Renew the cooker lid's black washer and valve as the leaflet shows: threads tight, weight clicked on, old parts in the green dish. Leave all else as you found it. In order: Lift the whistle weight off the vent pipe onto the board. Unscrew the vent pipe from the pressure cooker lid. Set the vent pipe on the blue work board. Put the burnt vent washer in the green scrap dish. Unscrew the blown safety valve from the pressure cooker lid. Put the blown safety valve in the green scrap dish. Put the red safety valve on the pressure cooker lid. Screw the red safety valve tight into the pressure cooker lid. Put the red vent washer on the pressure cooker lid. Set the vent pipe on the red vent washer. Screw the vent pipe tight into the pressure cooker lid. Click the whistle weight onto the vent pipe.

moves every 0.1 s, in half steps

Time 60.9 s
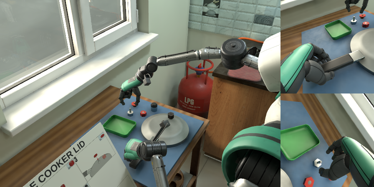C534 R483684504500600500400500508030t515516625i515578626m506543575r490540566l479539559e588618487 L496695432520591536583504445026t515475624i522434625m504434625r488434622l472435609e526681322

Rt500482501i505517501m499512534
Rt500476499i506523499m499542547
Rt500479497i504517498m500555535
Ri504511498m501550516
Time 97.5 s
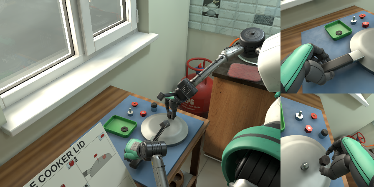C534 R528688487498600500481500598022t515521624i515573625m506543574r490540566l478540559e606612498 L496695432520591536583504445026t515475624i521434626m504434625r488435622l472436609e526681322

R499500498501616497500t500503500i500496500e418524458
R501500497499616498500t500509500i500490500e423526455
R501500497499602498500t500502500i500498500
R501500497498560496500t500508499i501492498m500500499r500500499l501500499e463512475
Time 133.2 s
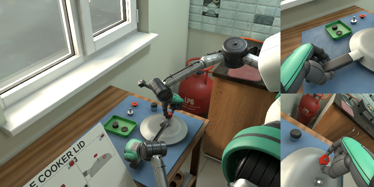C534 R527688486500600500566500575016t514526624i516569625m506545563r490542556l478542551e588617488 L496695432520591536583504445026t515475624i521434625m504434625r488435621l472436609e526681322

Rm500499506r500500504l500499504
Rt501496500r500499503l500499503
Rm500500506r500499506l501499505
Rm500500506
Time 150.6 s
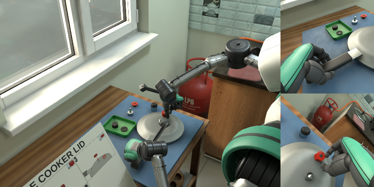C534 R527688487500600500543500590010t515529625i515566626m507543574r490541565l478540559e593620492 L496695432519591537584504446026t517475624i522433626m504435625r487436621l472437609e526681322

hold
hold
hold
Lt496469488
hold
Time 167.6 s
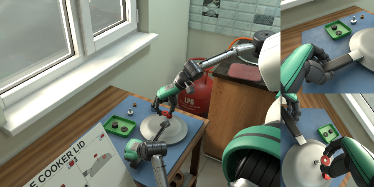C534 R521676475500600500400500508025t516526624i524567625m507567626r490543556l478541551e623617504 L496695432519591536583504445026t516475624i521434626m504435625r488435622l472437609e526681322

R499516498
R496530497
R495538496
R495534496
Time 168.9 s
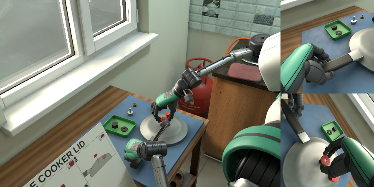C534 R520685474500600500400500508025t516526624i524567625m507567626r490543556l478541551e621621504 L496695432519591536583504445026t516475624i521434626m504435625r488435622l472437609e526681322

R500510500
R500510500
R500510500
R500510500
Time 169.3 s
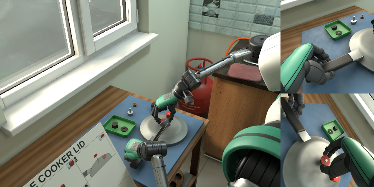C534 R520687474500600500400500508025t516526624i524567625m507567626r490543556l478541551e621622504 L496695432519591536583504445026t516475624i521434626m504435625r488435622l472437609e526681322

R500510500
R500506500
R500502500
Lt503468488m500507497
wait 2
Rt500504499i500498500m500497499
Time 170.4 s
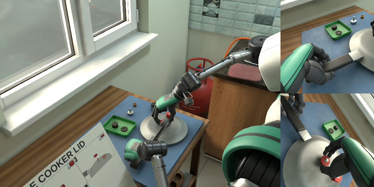C534 R520689475500600500400500508029t515524625i524568625m507569626r490543556l478541551e621623504 L496695432519591536583504445026t516475624i521434626m504435625r488435622l472437609e526681322

Rt500497500i500503500m500503500
Rt500495500i500505500m500506500r500499502l501498502
Rm500504500r500497504l501498503
Ri500503500r500498506l501498505
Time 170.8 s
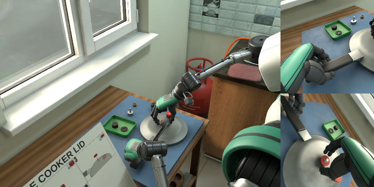C534 R520689475500600500400500508038t515520624i524573625m507574626r490541558l478540553e621623504 L496695432519591536583504445026t516475624i521434626m504435625r488435622l472437609e526681322

Rm500500499r500499503
R500484500t500497500i500503500m500503499r500500502e500486500
R500458500r500500502l500500502e504474500
R500450500
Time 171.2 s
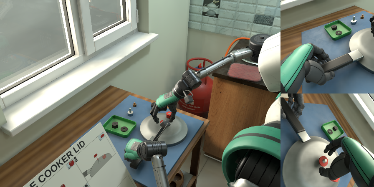C534 R520685475500600500400500508043t515518624i524576625m507576625r490540562l479539557e621620504 L496695432519591536583504445026t516475624i521434626m504435625r488435622l472437609e526681322

R500470500r500500502l500500502
Rr500500502
R500500500r500500502l500500502
Rr500500502
Rt500499500i500502500m499499500
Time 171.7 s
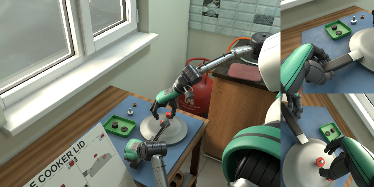C534 R520681474500600500400500508045t515517624i524576625m507577625r490540566l478539560e622619504 L496695432519591536583504445026t515475624i521434626m504434625r488435622l472437609e526681322

Rt499493501i498509502m499490497
Rt499483501i495519501m498472478
Rt500476499i494524499m499471463
Rt501478498i494519497m502479458
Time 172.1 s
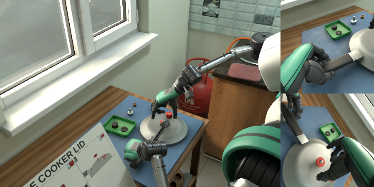C534 R520681474500600500400500508061t515497625i519599626m505548596r490540566l478539560e622619504 L496695432519591536583504445026t515475624i521434626m504434625r488435622l472437609e526681322

Ri496510497m501492475
Rm501497489
Rm500499494
Ri499503499m500500495
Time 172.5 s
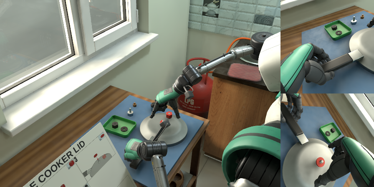C534 R520681474500600500400500508069t516488623i516602625m506543576r490540566l478539560e622619504 L496695432519591536583504445026t515475624i521434626m504434625r488435622l472437609e526681322

hold
Rt499502501i499500500
R487498509t500511501i500492501
R470494524t500516501i500488501
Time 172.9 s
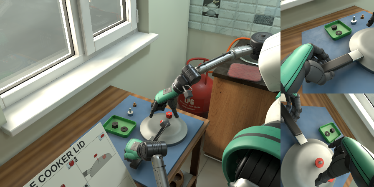C534 R518681476500600500400500508063t515493624i515598626m506543574r490540566l478539560e621619504 L496695432519591536583504445026t515475624i521434626m504434625r488435622l472437609e526681322

R449494540t500513501i500488501
R432496551i500489500
R424500557i500488500e443504483
R423500560t500501498i500490500
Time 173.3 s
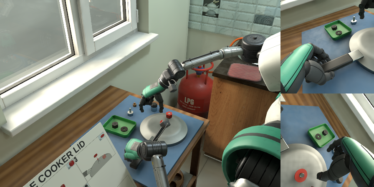C534 R505681486501600500400501508044t515504625i515583626m506543574r490540566l478539560e612620502 L496695432519591536583504445026t515475624i521434626m504434625r488435622l472437609e526681322

R422498561t500507499i500496500 Lt502469489l501503499
R422500561501502502500t500510500i500497500
R425508559t500501500i500499500
R428516556t500502500i500493499m500500499r500500499l501500499
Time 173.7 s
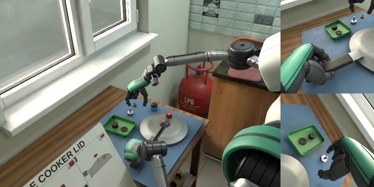C534 R489681499501600499400501509036t515510625i515579626m506543574r490540566l478539560e598624495 L496695432519591536583504445026t515475624i521434626m504434625r488435622l472437609e526681322

R445526541i500499500m500501500r499500500l501500500
R468536524t500503500r499500500
R486532512t500504500m500500501r500500501
R496516505t500502500i500497500r501500500
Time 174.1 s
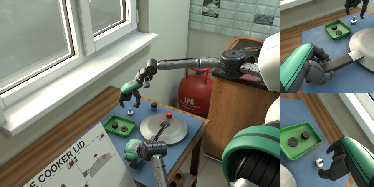C534 R483688503500600500400500509033t515513625i515578626m506544574r490540566l479539560e589630488 L496695432519591536583504445026t515475624i521434626m504434625r488435622l472437609e526681322

Rt500506499i500492499m500500497r500500497l500500498
Rt500501500i500499500m501500500r500500499l500500499
R500500500i500499500m500500501r500500501l500500501
R500510500t500504500i500499500m500500502r500500502l500500501
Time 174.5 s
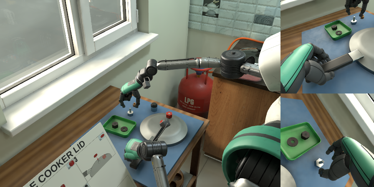C534 R483688504500600500400500509029t515515625i515575625m506543574r490540566l479539559e589630488 L496695432519591536583504445026t515475624i521434626m504434625r488435622l472437609e526681322

R500524500
R503536501t500501500i500499500e496510497
R501538502t500505499i500494499m500500499r500500499
R500532500t500502500i500499500m500501500r500500499
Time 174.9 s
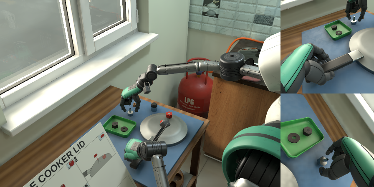C534 R483695504500600500400500509022t515520624i515571625m506544574r490540566l478539560e588632488 L496695432519591536583504445026t515475624i521434626m504434625r488435622l472437609e526681322

R499526498t500508499i500494499m500500499
R500516500t500500501i500502501m500500501r500500501
R500508500
hold
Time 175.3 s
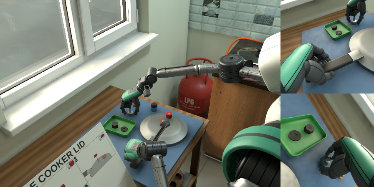C534 R483698504500600500400500509021t515521625i515572626m506543574r490540566l478539559e588634487 L496695432519591536583504445026t515475624i521434626m504434625r488435622l472437609e526681322

Rt500501500i500499500
Rt500506500i500494500
hold
Rt500506500i500494500 Li500515496m500506498r500504498l500502500
Rt500506500i500494500
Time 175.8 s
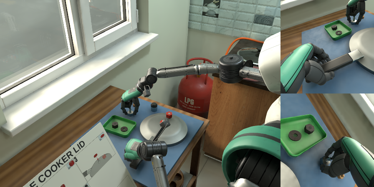C534 R483698504500600500400500509013t515527625i516567626m506544574r490540566l478539559e588634487 L496695432519591536583504445026t515475624i521434626m504434625r488435622l472437609e526681322

Rt500501499i500498499
Rt500508497i501491497m500500499r500500498l501500499
Rt501516495i502484495m500500497r500500497l501500497 Li499516495r500503499l500503499
Rt502521493i503480493
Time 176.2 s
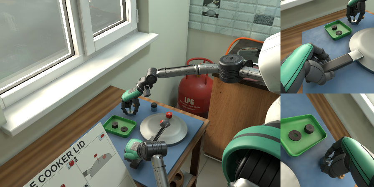C534 R483698504500600500400500509011t515528624i515564625m506544573r490540565l479539558e588634487 L496695432519591536583504445026t515475624i522434626m504434625r487435621l472437609e526681322

Rt502520494m500500497r500500497l501500497
Rm500500497r500500497l501500497
Rm500500497
Rm500500497r500500497l500500498
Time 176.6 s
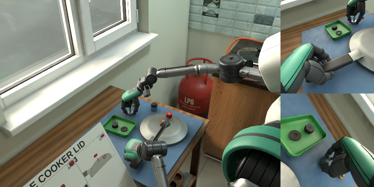C534 R483698504500600500400500509010t515529624i516564625m506544570r490540561l479539555e588634487 L496695432519591536583504445026t515475624i522434626m504434625r487435621l472437609e526681322

Rm500500497l500500498
hold
Rm500500497r500501497l500501498
R502498499
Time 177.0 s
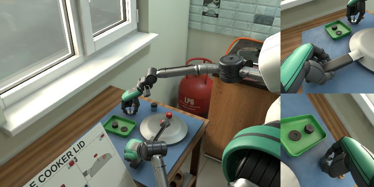C534 R483698504500600500400500509010t515529624i516564625m507544566r490540558l479540552e588634487 L496695432519591536583504445026t515475624i522434626m504434625r487435621l472437609e526681322

Rm500500497
hold
Rm500501498r499501499l500501499
hold
R500496500
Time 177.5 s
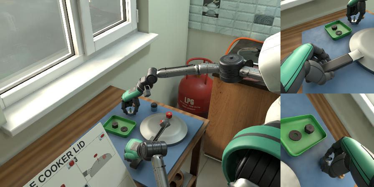C534 R483698504500600500400500509011t515529624i516564625m507545563r490541556l478541551e588634487 L496695432519591536583504445026t515475624i522434626m504434625r487435621l472437609e526681322

R500486500r500502499l500501500
R502472499
R508452493
R516434487500498500500
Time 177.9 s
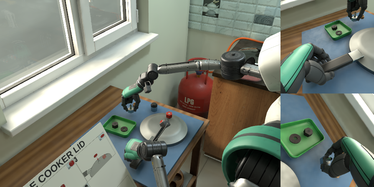C534 R484691503500600500400500509011t515529624i516564625m507545563r490543556l478542551e590631489 L496695432519591537583504445026t515475624i522434626m504434625r487435621l472437609e526681322

R528416480500490500500
R538412470499474498500e544458531
R549430460499442498500e539478526
R556454453499414498500e530504518
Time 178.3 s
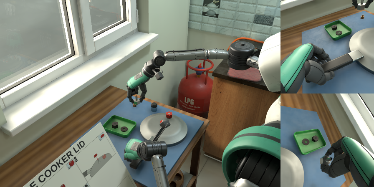C534 R492675496500600501402500480011t515529624i516564625m507545563r490543556l478542551e598624495 L496695432519591537583504445026t515475624i522434626m504434625r487435621l472437609e526681322

R558476452497400499500e513522507
R555488454497396499500e493524495
R553498455497396499500e476520486
R552502453496396497500e465512478
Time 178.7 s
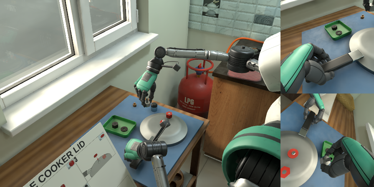C534 R504673486499600501440500420011t515529624i516564625m507545563r490543556l478542551e598628495 L496695432519591536583504445026t515475624i522434626m504434625r487435621l472437609e526681322

R553500455496396497500e458504473
R551500456499396498500
R548498458499396498500
R542500461499396498500
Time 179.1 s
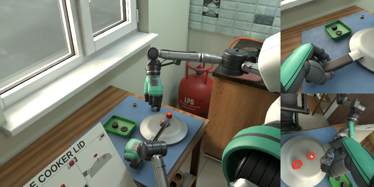C534 R514673478499600501509501400011t515529624i516564625m507545563r490543556l478542551e590629490 L496695432519591536583504445026t515475624i522434626m504434625r487435621l472437609e526681322

R537502468498396496500e448490455
R529502475498396496500e449482453
R519500480498400496500e453462448
R513500486499402498500e456438449
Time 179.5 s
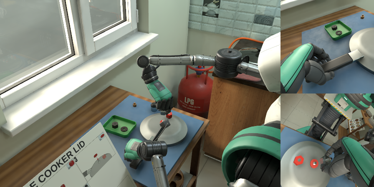C534 R520673473499600500573500431011t515529624i516564625m507545563r490543556l478542551e581625481 L496695432519591536583504445026t515475624i522434626m504434625r487435621l472437609e526681322

R509500495501402497500e460428444
R504500500501402497500e469442448
R501498502499414498500
R502500499500432500500
